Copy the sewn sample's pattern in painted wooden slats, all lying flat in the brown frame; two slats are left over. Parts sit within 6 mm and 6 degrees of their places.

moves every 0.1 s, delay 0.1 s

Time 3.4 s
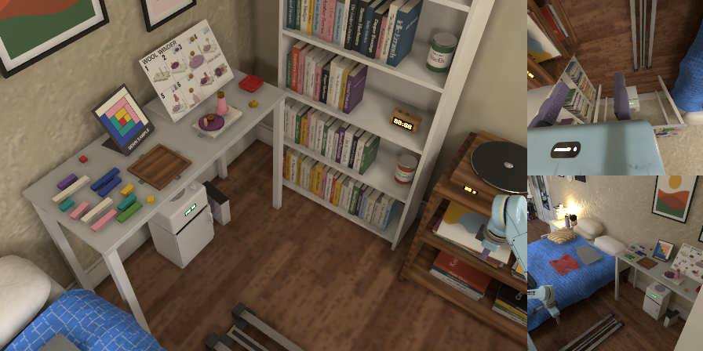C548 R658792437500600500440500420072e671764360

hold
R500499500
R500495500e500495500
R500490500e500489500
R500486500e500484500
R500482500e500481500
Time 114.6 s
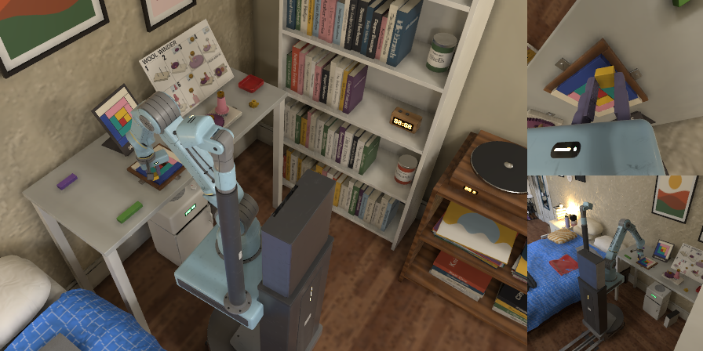C548 R395835560501600500417501445024e426722514

R509505551501475500500
R507508542501480500500
R504507523500489500500
R501505506
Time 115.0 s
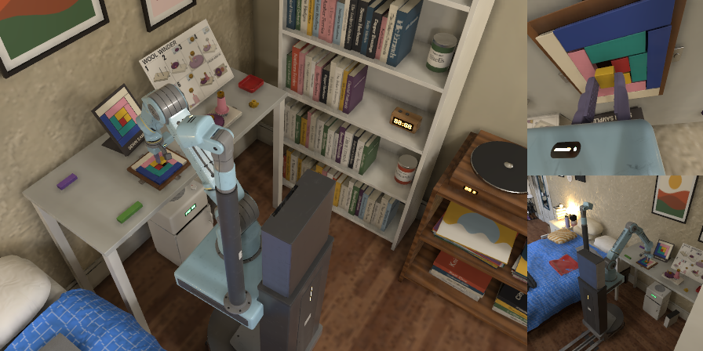C548 R399837580501600500439501420024e429727531

R499503499
hold
hold
R500500500
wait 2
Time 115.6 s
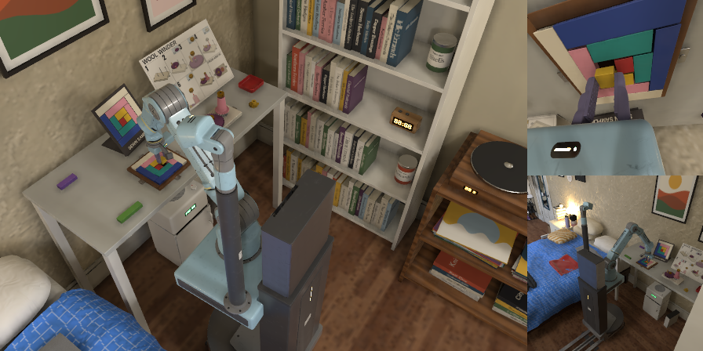C548 R399839581501600500440501420024e429728533

R501502499500500501500
R502503498
R502505499
R501507500
R500508500
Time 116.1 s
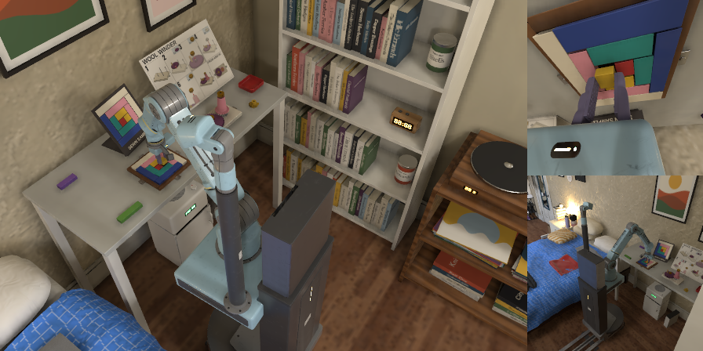C548 R399840580500600500440500420024e429729533

R500508500
R500505500
R500503500
R500501500501500500500
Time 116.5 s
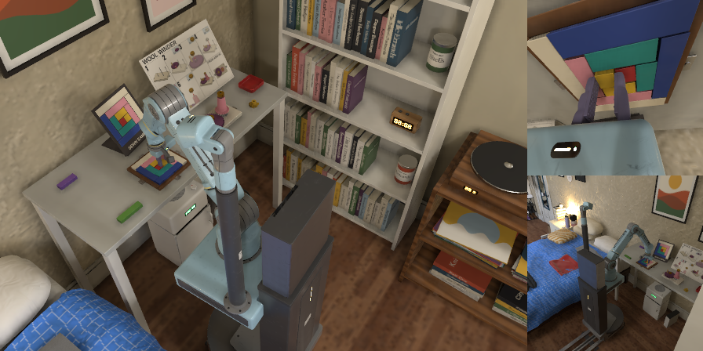C548 R399843580500600500440500420024e428730535

hold
hold
R500500500500500500510
R500500500500500500509
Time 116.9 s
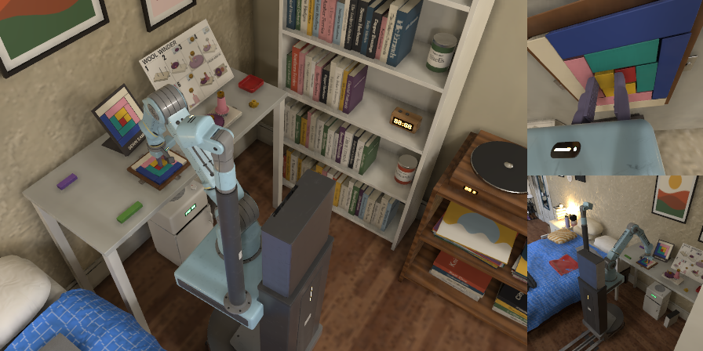C548 R399843580500600501440501420024e428730535

hold
hold
hold
R499500499
R499498499
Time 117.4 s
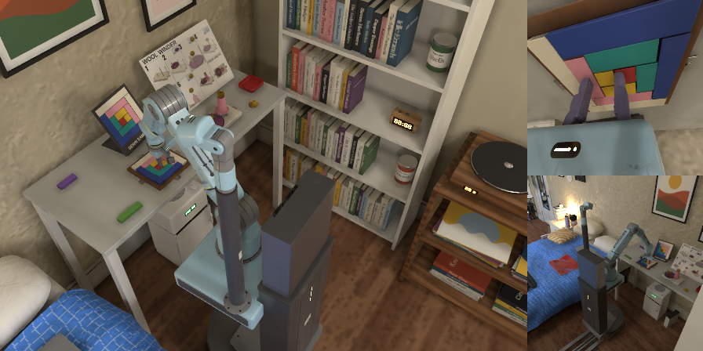C548 R399843580500600501440501420034e428730535

R499492499
R501484499
R506474493
R511466487
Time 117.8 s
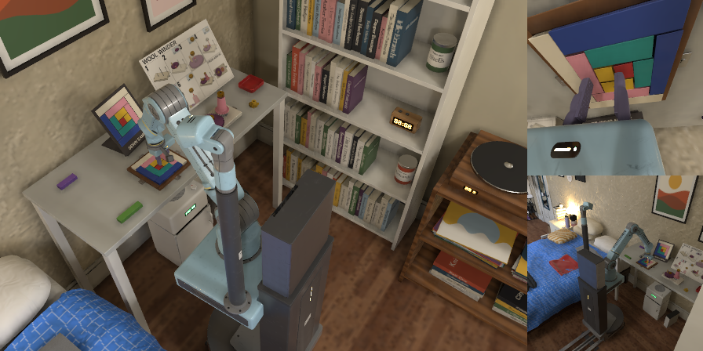C548 R400838579500600501440501420034e431726531

R516457482
R517452480
R517454481499500500500
R514462485
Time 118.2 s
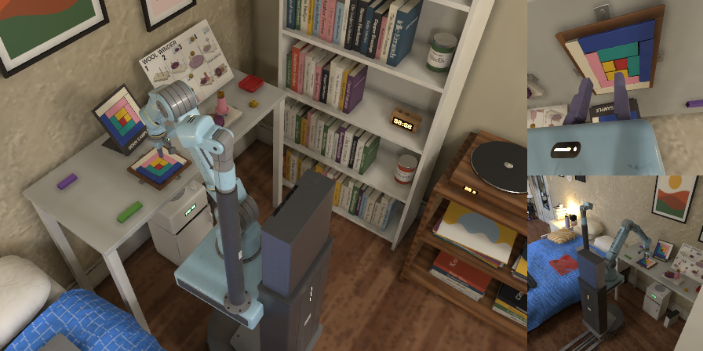C548 R405822573500600501440501420034e440717521

R508479491
R503494497500500500500
R500500500
hold
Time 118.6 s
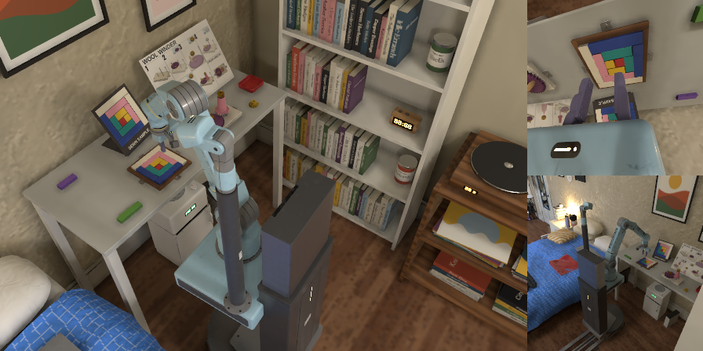C548 R409812568500600500440500420034e448712515

hold
hold
hold
hold
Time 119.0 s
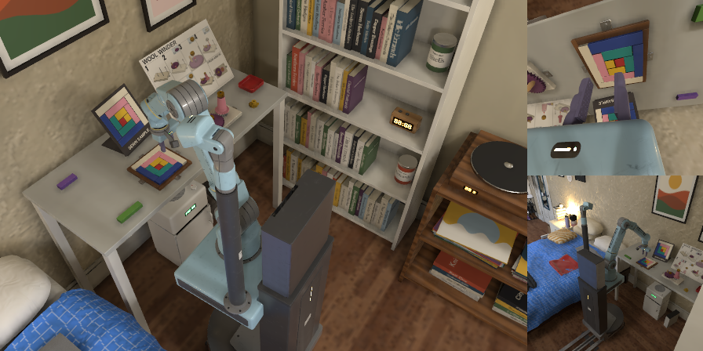C548 R409811568500600500440500420034e448712515

hold
hold
hold
hold
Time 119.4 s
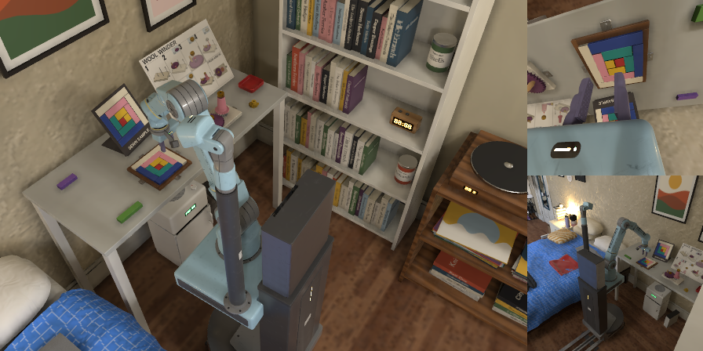C548 R409811568500600500440500420034e448712515

hold
hold
hold
hold
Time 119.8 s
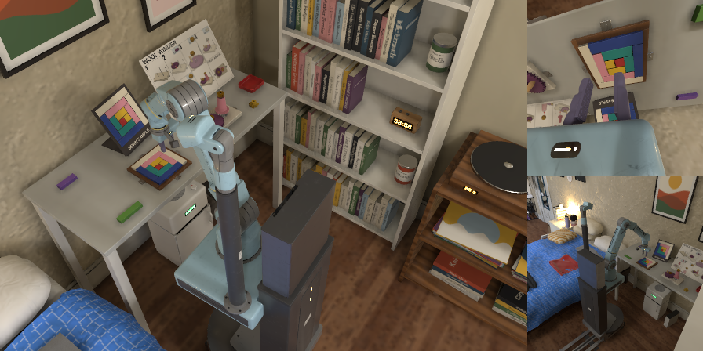C548 R409812568500600500440500420034e448712515

done
